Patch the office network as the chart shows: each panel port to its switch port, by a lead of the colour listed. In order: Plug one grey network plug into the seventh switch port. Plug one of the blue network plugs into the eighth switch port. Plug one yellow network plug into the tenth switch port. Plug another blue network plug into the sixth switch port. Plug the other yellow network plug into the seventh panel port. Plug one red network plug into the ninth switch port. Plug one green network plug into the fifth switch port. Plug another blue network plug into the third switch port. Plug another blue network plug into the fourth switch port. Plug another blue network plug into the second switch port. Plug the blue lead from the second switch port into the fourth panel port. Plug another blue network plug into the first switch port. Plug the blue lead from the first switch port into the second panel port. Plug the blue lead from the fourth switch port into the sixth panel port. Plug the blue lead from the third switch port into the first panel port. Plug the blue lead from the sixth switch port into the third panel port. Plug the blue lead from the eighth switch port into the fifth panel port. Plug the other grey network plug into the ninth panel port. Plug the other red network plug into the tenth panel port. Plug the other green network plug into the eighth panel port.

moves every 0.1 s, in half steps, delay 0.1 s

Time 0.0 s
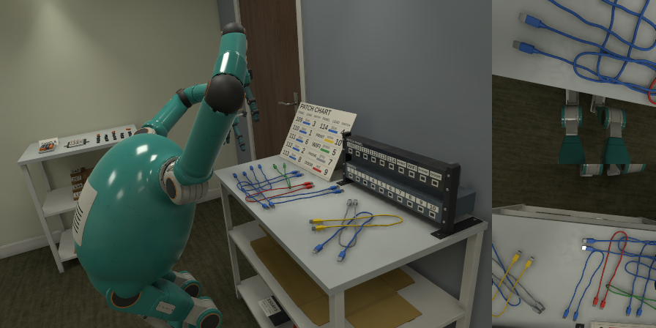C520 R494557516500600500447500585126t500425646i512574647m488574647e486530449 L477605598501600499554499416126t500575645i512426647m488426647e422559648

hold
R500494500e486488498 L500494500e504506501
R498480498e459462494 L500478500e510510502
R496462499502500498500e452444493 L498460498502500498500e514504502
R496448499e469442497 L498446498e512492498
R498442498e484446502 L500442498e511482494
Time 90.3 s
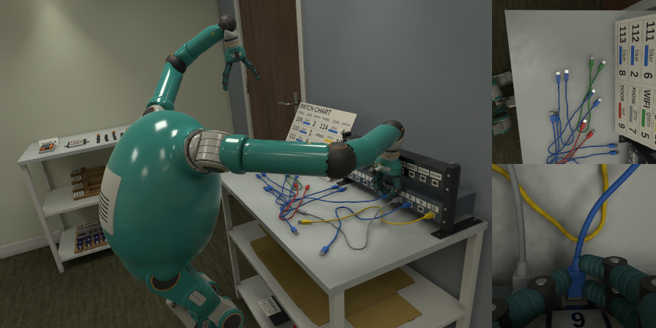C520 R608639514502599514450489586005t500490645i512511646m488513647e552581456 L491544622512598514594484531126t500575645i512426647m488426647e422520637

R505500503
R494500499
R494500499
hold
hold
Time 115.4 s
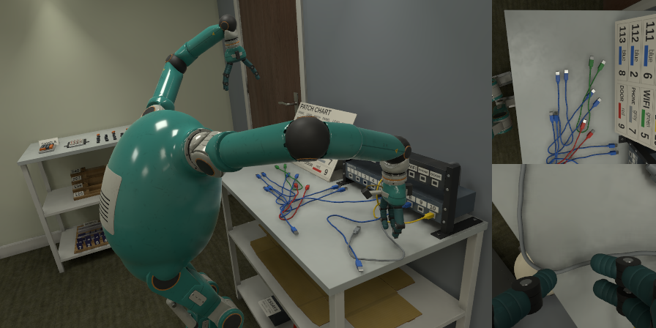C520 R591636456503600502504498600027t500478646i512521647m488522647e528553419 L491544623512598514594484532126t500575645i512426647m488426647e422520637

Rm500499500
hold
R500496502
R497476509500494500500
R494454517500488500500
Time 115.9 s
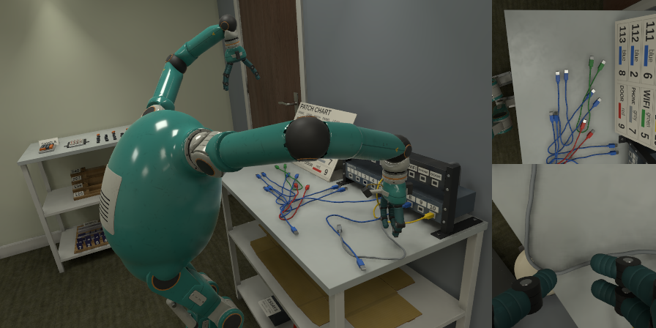C520 R591634457502600502502498600026t500478646i512521647m488521646e528552419 L492544623512598514594484532126t500575645i512426647m488426647e422520637

R491438524500486500500
R490432526500484500500
R488422530500480500500
R486418539500478500500
R476424558500474500500
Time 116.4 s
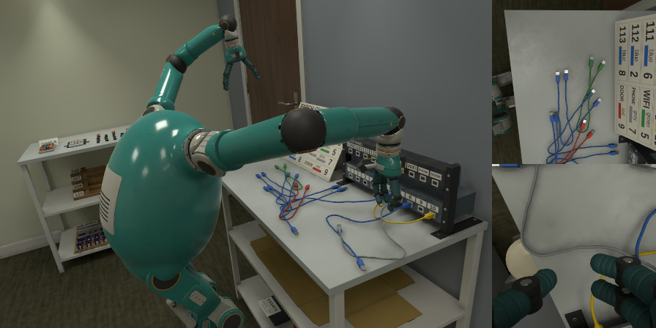C520 R588614465503600502485498599026t500478646i512521647m488521646e526548420 L491544623512598514594484532126t500575645i512426647m488426647e422520637

R470436579500470500500
R464460598498470500500e543540528
R458484613498472500500
R455496620500472500500
R455500618500472502500
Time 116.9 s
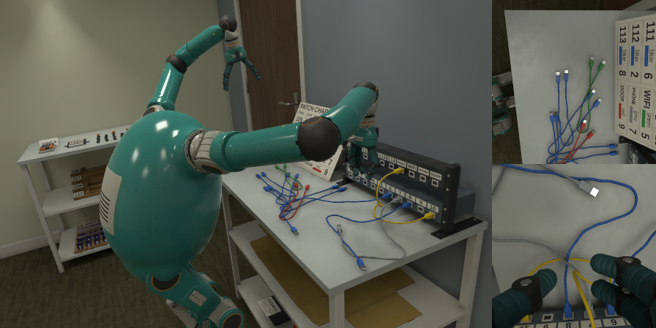C520 R578605493502600502460499591026t500478646i512521647m488521646e538559428 L492544623512598514594484532126t500575645i512426647m488426647e422521637

R457500616500472502500
R457500618500472500500
R455502618500472500500e545520594
R455502618500472500500e534498594
R455498616502472500500e527488599
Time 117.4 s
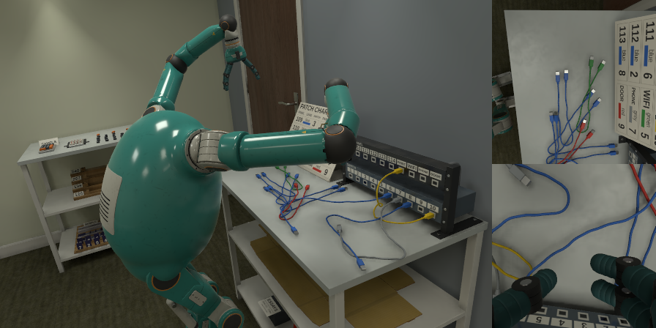C520 R566605525501600502437499578026t500478646i512521647m488521646e552567453 L492544623512598514594484532126t500575645i512426647m488426647e422520637

R455500618502472500500e522494606
R457506618500472500500e514490609
R458514613500470500500e508498604
R461536603502468500500e502516593
R466566586502468502500e498536577
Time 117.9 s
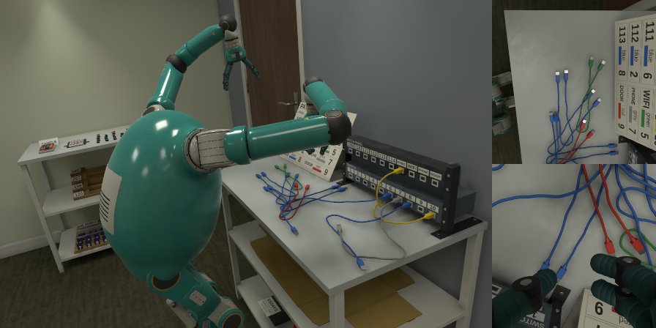C520 R554609556500600502418499557026t500478646i512521647m488521646e555567482 L491544623512598514594484532126t500575645i512426647m488426647e422521637

R477584564502472500500e494544554
R485600545502474500500e493550535
R487604532502476500500
R490592526502478500500
R494554515
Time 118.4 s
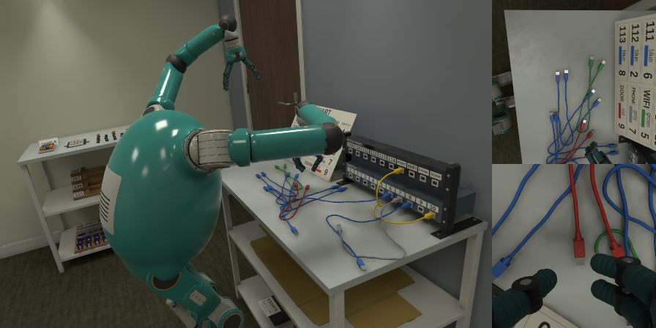C520 R549634569499600503407498536026t500478646i512521647m488521646e553579493 L492544623512598514594484532126t500575645i512426647m488426647e422520637

R497518507500496500500
R500502500
hold
hold
hold
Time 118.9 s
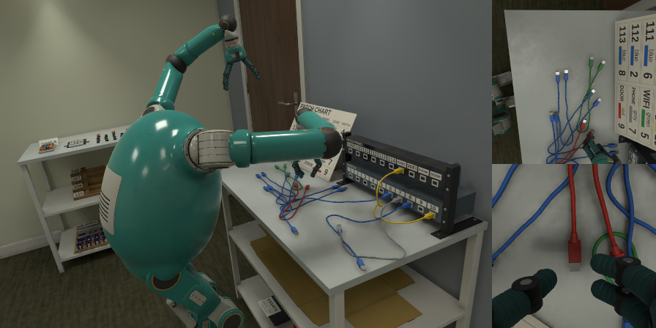C520 R549636569499600503406498534026t500478646i512521647m488521646e553581493 L491544623512598514594484531126t500575645i512426647m488426647e422520637

R502512498504502499500t500505500i500495500m500495500
R503526495506504499500
R503532493t500505500i500495500m500495500
R502528498t500504499i500497499m500498499
R500526500t500512495i500491497m500491497
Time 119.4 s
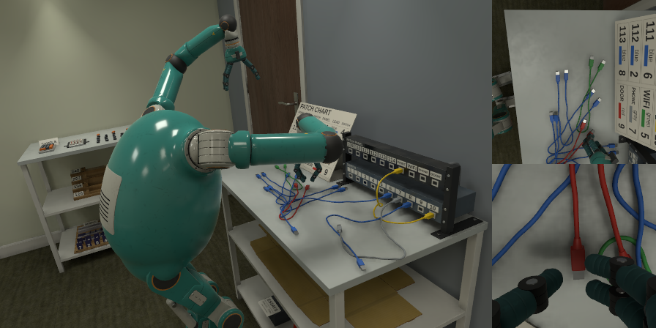C520 R550642568500600505407498535015t500483645i512516646m488516646e553584491 L492544623512598514594484532126t500575645i512426647m488426647e422520637

R500522500t500501500i500499500m500498500
R498518500t500497501i500502501m500501501
R498512500t500492503i500506502m500506502
R498512500t500493501i500506501m500506501
R498516500i500504500
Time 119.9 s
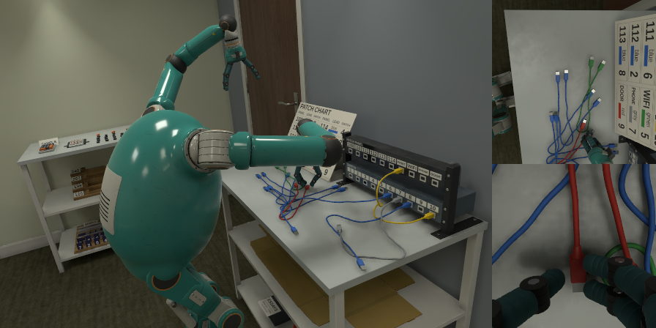C520 R549647569500600505406498535018t500482646i512517647m488517647e552586491 L491544623512598514594484532126t500575645i512426647m488426647e422520637

R500518500
R500516500t500501500i500499500m500499500
R498510502t500506498i500495498m500495498
Rt500514495i500489496m500489496
Rt500521491i500484494m500484494
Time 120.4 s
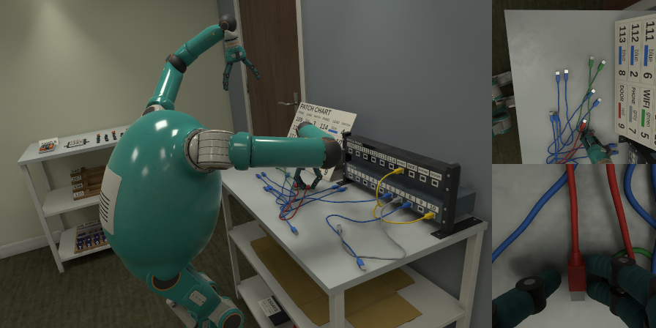C520 R549650569500600505406498535012t500485644i512514645m488514645e552588491 L491544622512598514594484531126t500575645i512426647m488426647e422520637

Rt500516493
Rt500524487i500480491m500480491
Rt500526485i500478490m500478490
Rt500527485i500478490
hold
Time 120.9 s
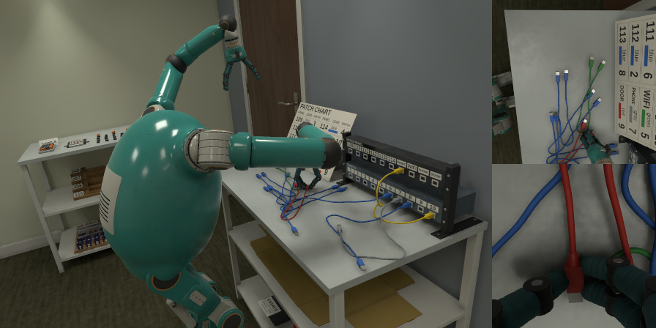C520 R549650569500600505406498535008t500488643i512513645m488513645e552588491 L491544623512598514594484532126t500575645i512426647m488426647e422520637

Rm500477489
Rt500526485
hold
R500488498502502500500
R499458496
R503430491500504500500
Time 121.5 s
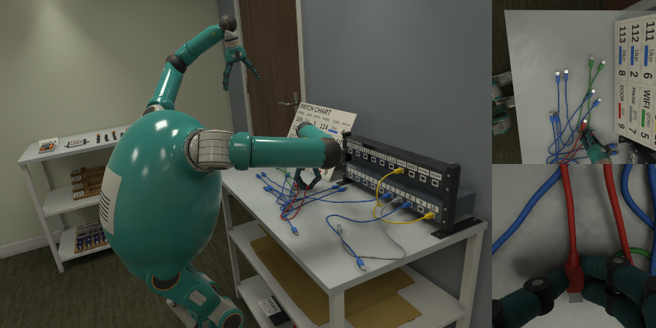C520 R549648569500600506407498536008t500488643i512513645m488513645e553586490 L492544623512598514594484532126t500575645i512426647m488426647e422520637

R506416485500510500500e510452486
R509410478500514500500e511448480
R510404474500514500500e509448478
R511402468500516500500
R514402459500518500500
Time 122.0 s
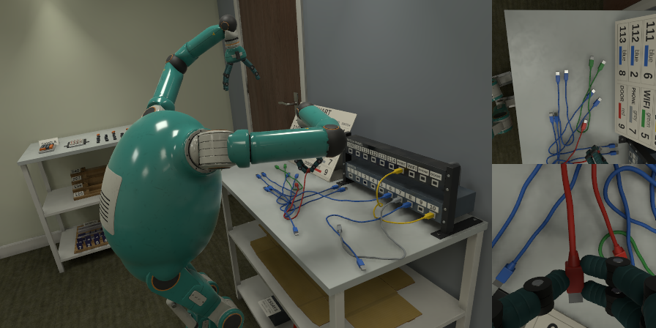C520 R551624564501600507411498546008t500488643i512513645m488513645e555573485 L492544623512598514594484532126t500575645i512426647m488426647e422521637

R521418440500520502500
R532442416500520502500
R537466399502520500500
R540486391500520500500
R544498388500518502500e477482388
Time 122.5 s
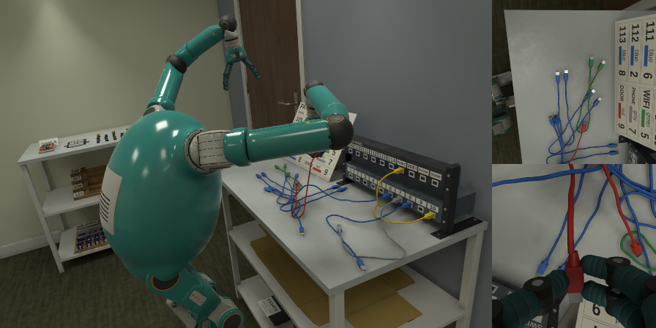C520 R558608546502600508420497560008t500488643i512513645m488513645e555566468 L492544623512598514594484532126t500575645i512426647m488426647e422521637

R546502388500518502500e467476390
R548500390500518500500i500477489
R552500391500518500500
R557502392500518502500
R563500395502520500500
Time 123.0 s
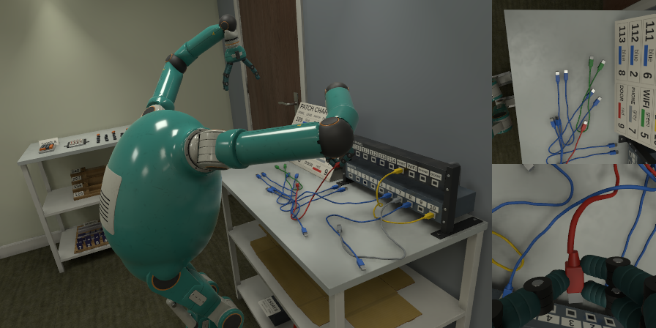C520 R572607512503600509433496574007t500488643i512513645m488513645e543559436 L491544623512598514594484532126t500575645i512426647m488426647e422520637

R565500397502520500500
R567500397500518500500
R568508403500518500500
R571520408500522498500
R568542429502522498500
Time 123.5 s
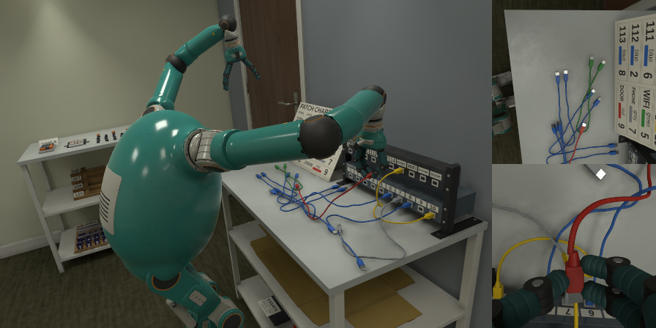C520 R590608484505599509447495585007t500488643i512513645m488513645e534554425 L491544623512598514594484532126t500575645i512426647m488426647e422520637

R562570466502520498500
R554590498500516500500e530538528
R547592517500510500500
R544580524500506498500
R541570520
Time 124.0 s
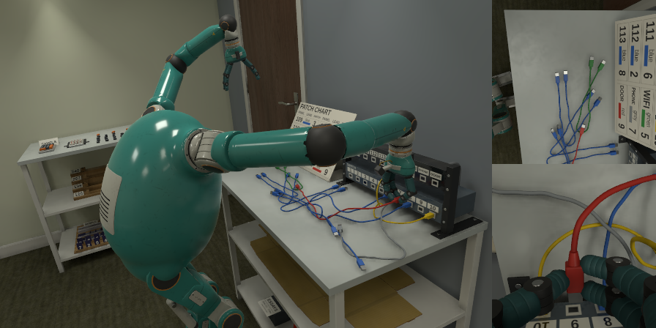C520 R605629479506599510460494592007t500488643i512513645m488513645e541565432 L492544623512598514594484532126t500575645i512426647m488426647e422520637

R541552518
R541536518
R533518515
hold
R502500502
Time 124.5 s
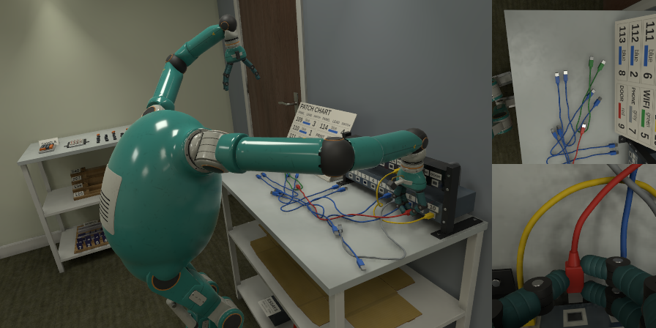C520 R615639483506599509461494592007t500488643i512513645m488513645e547572441 L492544623512598514594484532126t500575645i512426647m488426647e422520637

R500500498
hold
hold
hold
R502500500
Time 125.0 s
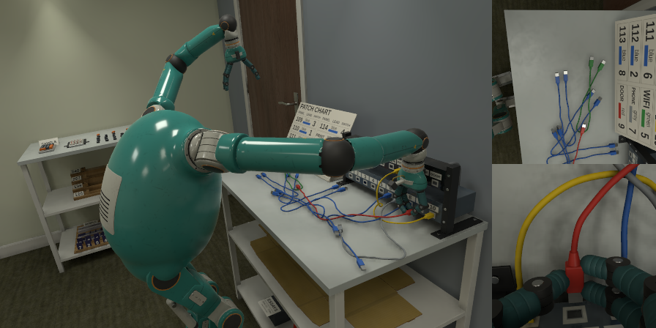C520 R615639483507599509461494592007t500488643i512513645m488513645e547572441 L492544623512598514594484531126t500575645i512426647m488426647e422520637

hold
Rt500525486i500476488
hold
hold
R510498502500498500500
R521498505500496502500
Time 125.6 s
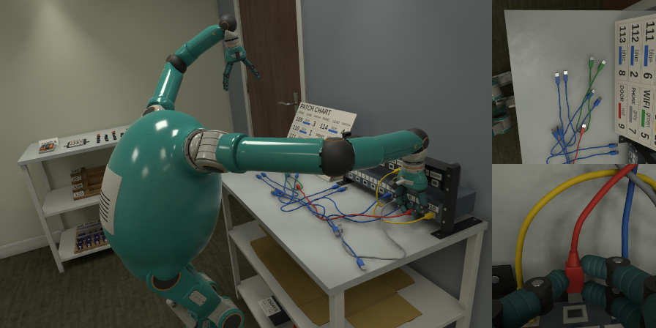C520 R615639483507599509461494592007t500488643i512513645m488512645e547573442 L491544623512598514594484531126t500575645i512426647m488426647e422520637

R519498507
R515500508
R517500507
R522500509
R522498509
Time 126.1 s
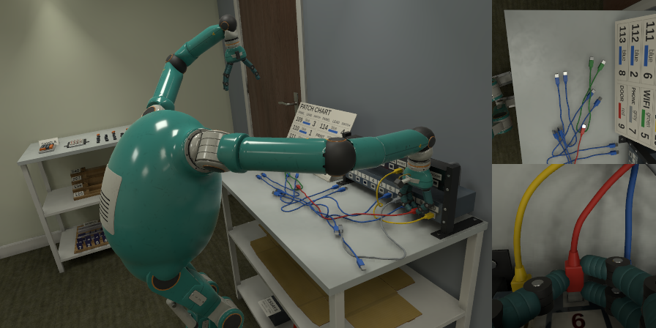C520 R620639485505599509460494591007t500488643i512513645m488513645e550575448 L491544622512598514594484531126t500575645i512426647m488426647e422520637

R517498507t500519491i500482492m500482492
R511498504t500507498i500493498m500494498
R502498500t500499500i500501500m500501500
R498498498
R496500499
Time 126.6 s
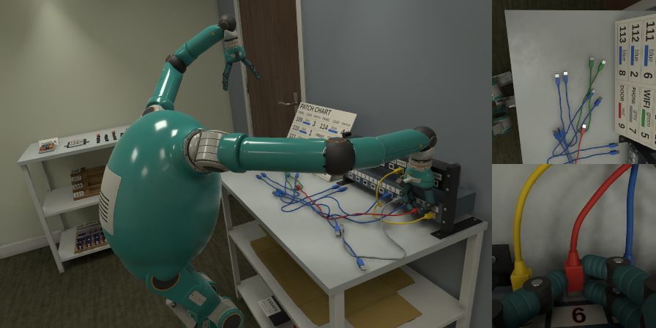C520 R620639485506599509459494591011t500486644i512515646m488514646e550575447 L491544622512598514594484531126t500575645i512426647m488426647e422520637

R494500499
R491498497
Ri500498499
R498500498
Ri500498499m500498499
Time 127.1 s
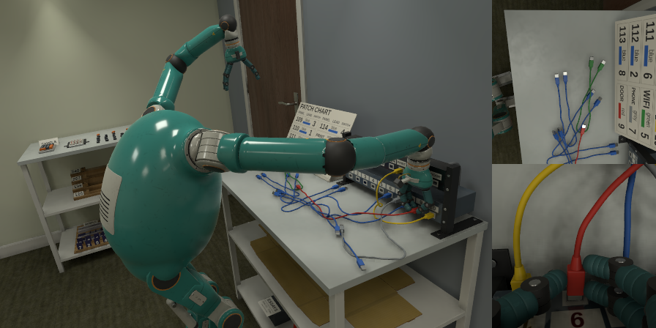C520 R619639485506599509459494591012t500486643i512515645m488515646e549574446 L491544623512598514594484532126t500575645i512426647m488426647e422520637

Rt500506498i500494498m500493498
Rt500515494i500488496m500487495
Rt500519491i500485494m500484493
Rt500517491m500484493
R506500501t500518491i500485494m500483493
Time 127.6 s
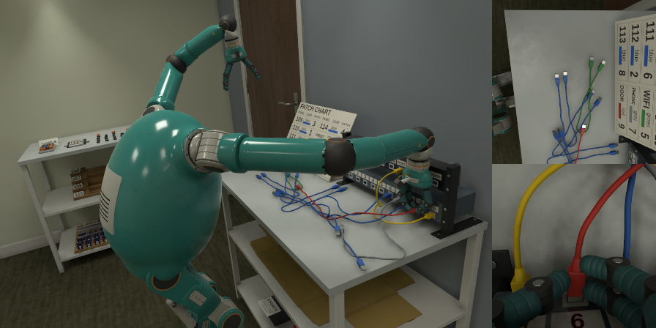C520 R619639484506599509459494591007t500489643i512512645m488514645e549574446 L491544623512598514594484532126t500575645i512426647m488426647e422520637

R517500506
R524498509t500519490i500484493m500482492
R522500509t500521488i500481492m500479491
R515500504t500524485i500478490m500476489
R500500500t500525484i500477489m500475488
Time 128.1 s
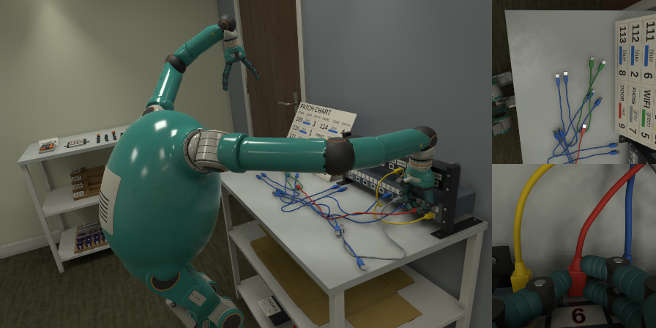C520 R620639485505599509459494591006t500490643i512513645m488514646e550575449 L491544622512598514594484531126t500575645i512426647m488426647e422520637

R493500497
hold
Rt500523487i500480491m500478490
Rt500525484i500478489m500476488
hold
Rt500523487i500481491m500478490
Rt500511495i500491496m500488495
Rt500496501i500503501m500501500
Rt500490503i500507502m500505501
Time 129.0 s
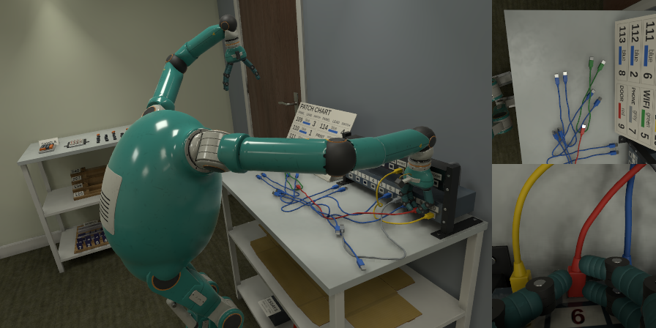C520 R620639485506599509460494591007t500489643i512512645m488514646e549575447 L492544623512598514594484532126t500575645i512426647m488426647e422520637

Rt500490503i500507502m500506501
Ri500506501m500505501
Rt500498500i500502500m500502500
hold
hold
